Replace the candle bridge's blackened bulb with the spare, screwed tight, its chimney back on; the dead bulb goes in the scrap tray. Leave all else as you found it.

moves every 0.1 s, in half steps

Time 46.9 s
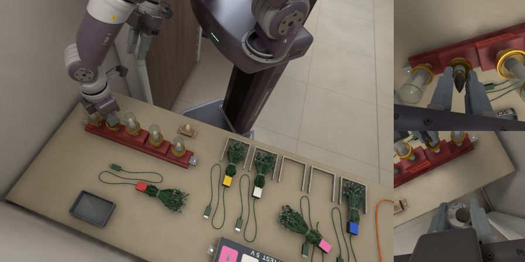C561 R461629387469584456418500558033e496517436 L445651343500600500559500419022e492545358

L502498501501616498500
L502498501500614500500
L502498501499616502500
L501498503498616499500
L502498501498616499500
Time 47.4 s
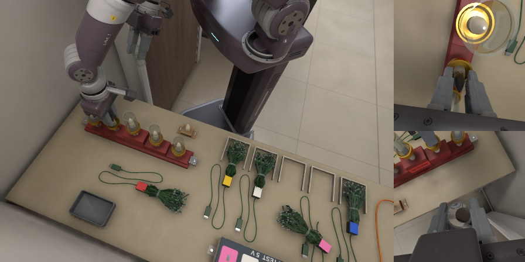C561 R461629387469584456418500558033e496517437 L445651343500600500461500408022e492545358

L502498501500616500500
L502498501500616500500
L502498501500616500500
L502498501500616500500
L502498501499616502500
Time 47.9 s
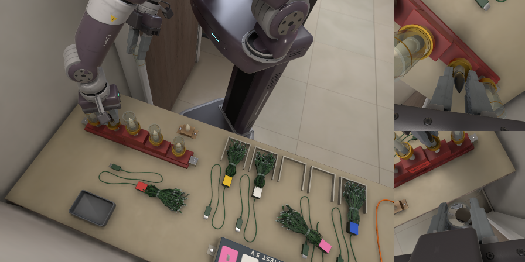C561 R461629387469584456418500558033e496517437 L445651343500600501401500488022e492545358

L501498503497616501500
L501498503498616499500
L502498501500614500500
L502498501500614500500
L502498501500592500496
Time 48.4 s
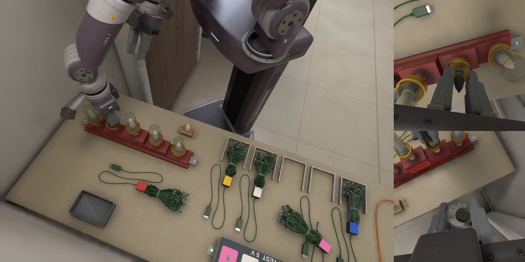C561 R460629387469584456418500558033e496517437 L445651343500600500438500578022e492545358

L502498501500548500500
hold
hold
hold
hold
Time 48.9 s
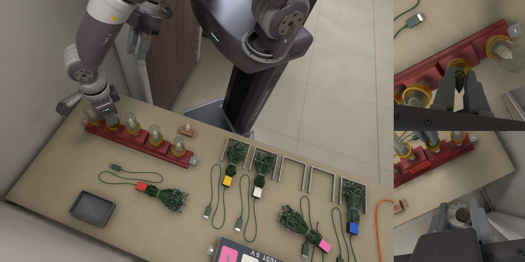C561 R461629387469584456418500558033e496517437 L445651343500600500448500585018e492545358

L502498501500500500496
hold
L502498501500500500496
hold
L502498501500476500496
